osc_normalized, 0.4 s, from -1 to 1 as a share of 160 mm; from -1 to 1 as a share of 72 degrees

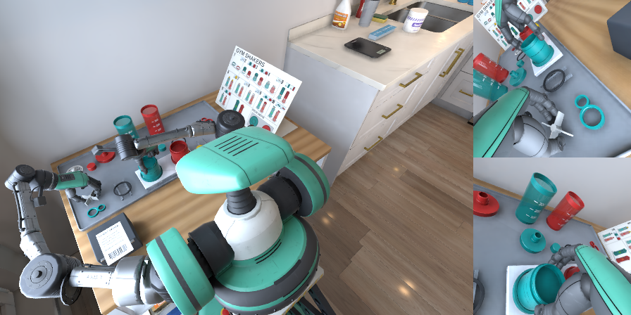R 567 114 86, 0 0 -100, 82 -57 0, 65, tips 16 6 125, 25 86 125, 6 87 125, -10 43 56, -22 42 51. L 605 346 26, 0 -1 -100, -1 100 -1, 33, tips 15 -23 124, 24 -71 126, 6 -71 125, -10 -40 66, -22 -39 59. Base. Camera -116 193 786, 53 -39 -75, -61 -79 -2

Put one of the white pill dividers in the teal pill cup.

[0.004, 0.000, 0.030, 0.000, 0.000, 0.000, -0.09, -0.007, -0.211, 0.031, 0.015, 0.118, 0.010, 0.002, 0.110, 0.018, 0.000, 0.000, 0.000, 0.000, 0.000, 0.000, 0.000, 0.000, 0.000, 0.000, 0.000, 0.000, 0.30, 0.000, 0.000, 0.000, 0.000, 0.000, 0.000, 0.000, 0.000, 0.000, 0.000, 0.000, 0.000, 0.000, 0.000, 0.000, 0.000, 0.000, 0.000]
